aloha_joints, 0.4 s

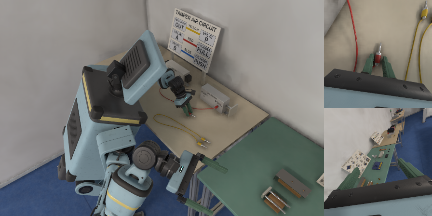R joints 117 117 -28 122 -112 87 53, 271 -629 456, 69 -67 -26, -72 -67 -20, 110. L joints 101 33 -74 109 -111 72 15, 522 44 16, 25 -41 -88, -85 -52 0, 25. Torso joints 361. Base. Camera 58 -871 1065, 22 68 -70, 94 -34 -4
[1.765, 0.581, -1.294, 1.910, -1.929, 1.259, 0.260, 0.22, 2.049, 2.036, -0.487, 2.133, -1.947, 1.520, 0.916, 1.00, 0.361, 0.000, 0.000, 0.000]

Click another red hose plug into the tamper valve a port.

[1.766, 0.581, -1.294, 1.910, -1.929, 1.259, 0.260, 0.00, 2.049, 2.035, -0.487, 2.133, -1.947, 1.520, 0.916, 1.00, 0.361, 0.000, 0.000, 0.000]
